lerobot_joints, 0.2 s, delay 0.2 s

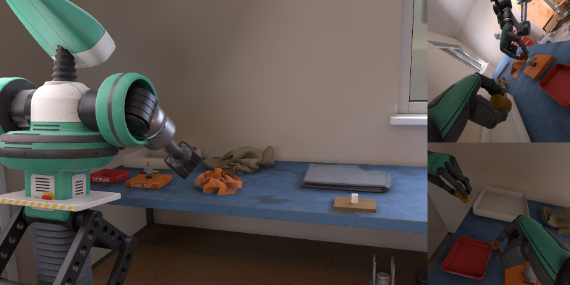R joints 56 9 -56 111 18 -92 83, 480 120 151, 7 45 -89, 99 -14 1, 5, tips 14 32 124, 16 58 125, 7 45 63, -10 43 56, -22 41 51. L joints 86 39 -69 34 140 -96 -110, 612 269 172, 20 -51 -84, 22 86 -47, 28, tips 15 -27 124, 23 -68 125, 6 -71 125, -10 -43 56, -22 -41 51. Torso joints 236. Base. Camera -859 -789 429, 92 36 -18, 36 -93 -4
{"right_j1.pos": 55.7, "right_j2.pos": 8.5, "right_j3.pos": -55.7, "right_j4.pos": 110.9, "right_j5.pos": 17.8, "right_j6.pos": -92.4, "right_j7.pos": 83.1, "right_grip.pos": 5, "right_thumb_x.pos": 14.5, "right_thumb_y.pos": 31.7, "right_thumb_z.pos": 124.3, "right_index_x.pos": 15.7, "right_index_y.pos": 58.4, "right_index_z.pos": 125.5, "right_middle_x.pos": 6.6, "right_middle_y.pos": 45.2, "right_middle_z.pos": 63.1, "right_ring_x.pos": -9.9, "right_ring_y.pos": 42.8, "right_ring_z.pos": 55.9, "right_little_x.pos": -21.7, "right_little_y.pos": 41.3, "right_little_z.pos": 51.0, "left_j1.pos": 86.5, "left_j2.pos": 39.5, "left_j3.pos": -68.6, "left_j4.pos": 33.9, "left_j5.pos": 140.5, "left_j6.pos": -95.6, "left_j7.pos": -109.7, "left_grip.pos": 29, "left_thumb_x.pos": 14.6, "left_thumb_y.pos": -26.8, "left_thumb_z.pos": 124.1, "left_index_x.pos": 23.4, "left_index_y.pos": -68.1, "left_index_z.pos": 125.4, "left_middle_x.pos": 6.0, "left_middle_y.pos": -70.9, "left_middle_z.pos": 124.8, "left_ring_x.pos": -10.0, "left_ring_y.pos": -43.0, "left_ring_z.pos": 56.0, "left_little_x.pos": -21.7, "left_little_y.pos": -41.5, "left_little_z.pos": 51.1, "t1.pos": 235.7, "forward.pos": 0.0, "left.pos": 0.0, "turn_left.pos": 0.0}

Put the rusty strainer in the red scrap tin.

{"right_j1.pos": 65.5, "right_j2.pos": -3.8, "right_j3.pos": -68.2, "right_j4.pos": 90.6, "right_j5.pos": 18.7, "right_j6.pos": -88.3, "right_j7.pos": 88.8, "right_grip.pos": 0, "right_thumb_x.pos": 16.3, "right_thumb_y.pos": 45.7, "right_thumb_z.pos": 119.4, "right_index_x.pos": 17.9, "right_index_y.pos": 45.7, "right_index_z.pos": 120.7, "right_middle_x.pos": 6.5, "right_middle_y.pos": 44.8, "right_middle_z.pos": 62.9, "right_ring_x.pos": -10.0, "right_ring_y.pos": 43.0, "right_ring_z.pos": 55.7, "right_little_x.pos": -21.1, "right_little_y.pos": 40.5, "right_little_z.pos": 51.7, "left_j1.pos": 86.4, "left_j2.pos": 39.3, "left_j3.pos": -68.6, "left_j4.pos": 33.7, "left_j5.pos": 140.5, "left_j6.pos": -95.6, "left_j7.pos": -109.8, "left_grip.pos": 13, "left_thumb_x.pos": 17.7, "left_thumb_y.pos": -51.9, "left_thumb_z.pos": 116.0, "left_index_x.pos": 22.2, "left_index_y.pos": -54.4, "left_index_z.pos": 121.4, "left_middle_x.pos": 6.0, "left_middle_y.pos": -60.6, "left_middle_z.pos": 121.0, "left_ring_x.pos": -10.2, "left_ring_y.pos": -43.3, "left_ring_z.pos": 55.8, "left_little_x.pos": -21.1, "left_little_y.pos": -40.6, "left_little_z.pos": 51.9, "t1.pos": 236.2, "forward.pos": -0.2, "left.pos": 0.0, "turn_left.pos": 0.0}
